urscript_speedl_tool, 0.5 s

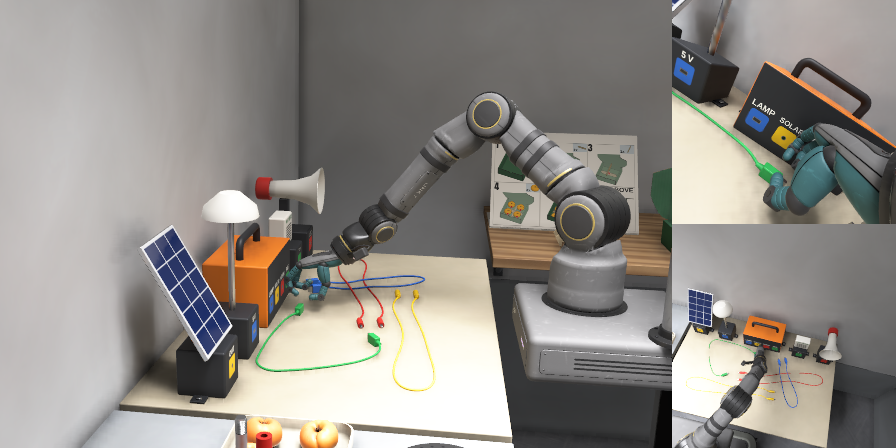R -59 548 1524, -25 94 -22, -96 -21 20, 11, tips 15 22 91, 15 56 92, 5 37 62. Base. Camera 579, 0 25 97, 100 -1 0

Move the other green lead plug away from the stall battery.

speedl(in_tool([-0.012, 0.001, 0.046, 0.00, -0.02, 0.03]), a=5)
rq_move(220)
set_thumb([0.000, 0.000, 0.000])
set_index([0.000, 0.000, 0.000])
set_middle([0.000, 0.000, 0.000])
set_base([0.000, 0.000, 0.000])
